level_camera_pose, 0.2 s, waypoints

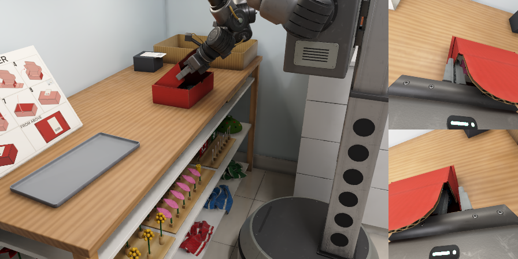R 38 401 1472, -67 67 32, 43 1 90, 26. L -55 400 1270, -68 67 31, 41 -1 91, 2. Base. Camera 1283, 0 44 90, 100 1 0
R510600618433567532543501590026 L486600567432567531541499591002 B500500500

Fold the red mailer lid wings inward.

R514599616434569531543501590026 L486600567432567531541499591000
